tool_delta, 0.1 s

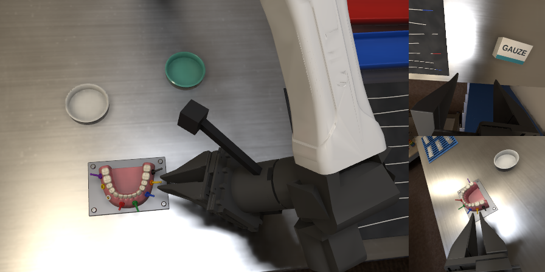R 9 524 139, -68 73 5, 20 12 97, 12. L 581 449 174, 2 100 2, 100 -2 0, 75. Camera 564, 10 93 36, 99 -11 0

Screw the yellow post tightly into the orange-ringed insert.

R502502504498501482500 L500500500500500500500
